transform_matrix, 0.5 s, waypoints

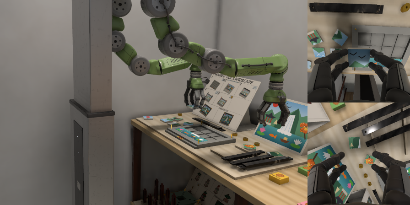R 600 -327 161, 0 0 -100, -93 36 0, 66, tips 19 -41 147, 18 41 147, -18 41 147, -18 -41 147. L 482 109 151, 0 0 -100, 2 -100 0, 50, tips 19 33 147, 18 -33 146, -18 -33 146, -18 34 146. Base. Camera -560 -1414 581, 45 86 -22, 89 -46 3
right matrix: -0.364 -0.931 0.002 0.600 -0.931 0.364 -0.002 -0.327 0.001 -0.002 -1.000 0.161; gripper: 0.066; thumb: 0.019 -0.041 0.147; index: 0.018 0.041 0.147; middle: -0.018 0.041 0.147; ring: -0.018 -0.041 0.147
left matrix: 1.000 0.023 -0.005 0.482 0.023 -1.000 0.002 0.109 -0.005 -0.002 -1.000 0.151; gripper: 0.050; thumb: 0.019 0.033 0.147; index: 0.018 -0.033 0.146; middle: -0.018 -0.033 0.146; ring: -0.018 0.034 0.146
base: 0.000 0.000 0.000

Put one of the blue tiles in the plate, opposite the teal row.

right matrix: -0.364 -0.931 0.001 0.601 -0.931 0.364 -0.001 -0.328 0.001 -0.002 -1.000 0.160
left matrix: 1.000 0.002 -0.003 0.510 0.002 -1.000 0.004 0.030 -0.002 -0.004 -1.000 0.076; gripper: 0.035; thumb: 0.019 0.025 0.145; index: 0.018 -0.021 0.143; middle: -0.018 -0.021 0.144; ring: -0.018 0.024 0.145
